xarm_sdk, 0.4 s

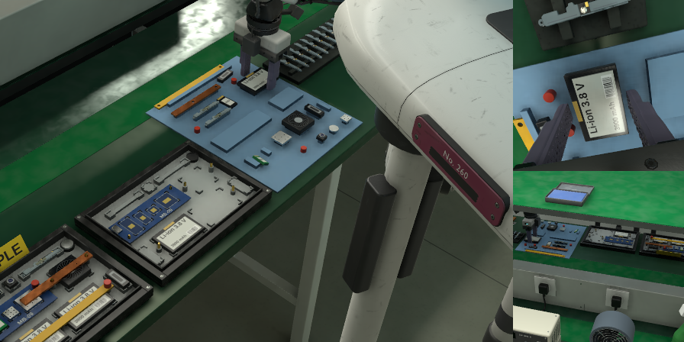R 827 -51 23, 1 0 -100, -91 -42 -1, 59. Base. Camera -419 656 1040, 64 -38 -67, -44 -89 7
arm.set_servo_cartesian([827.2, -50.9, 22.9, -179.6, -0.2, -65.3])
arm.set_gripper_position(457)
base.move(0.0, 0.0, 0.0)

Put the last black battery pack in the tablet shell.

arm.set_servo_cartesian([827.1, -51.1, 23.1, -179.7, -0.2, -65.3])
arm.set_gripper_position(403)
base.move(-0.1, 0.0, 0.0)
